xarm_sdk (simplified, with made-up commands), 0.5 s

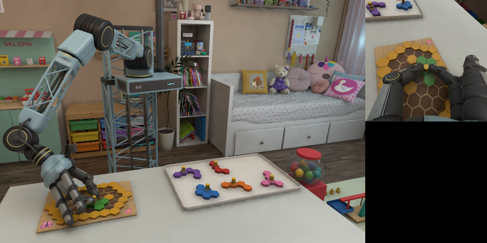R 716 -467 46, 54 56 -62, 77 -63 10, 9, tips 0 -17 175, 30 102 174, 0 15 177, -30 102 174. Camera 1459 -605 541, -79 52 -32, 54 84 2
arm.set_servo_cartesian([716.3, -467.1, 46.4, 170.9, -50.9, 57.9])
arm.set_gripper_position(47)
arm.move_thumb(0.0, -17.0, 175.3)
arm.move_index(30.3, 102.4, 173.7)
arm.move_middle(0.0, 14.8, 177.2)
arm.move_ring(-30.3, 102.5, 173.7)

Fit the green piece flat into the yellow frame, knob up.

arm.set_servo_cartesian([716.4, -467.2, 45.1, 170.9, -50.9, 57.9])
arm.set_gripper_position(62)
arm.move_thumb(0.0, -18.1, 175.3)
arm.move_index(30.3, 103.5, 173.7)
arm.move_middle(0.0, 16.1, 177.2)
arm.move_ring(-30.3, 103.5, 173.7)
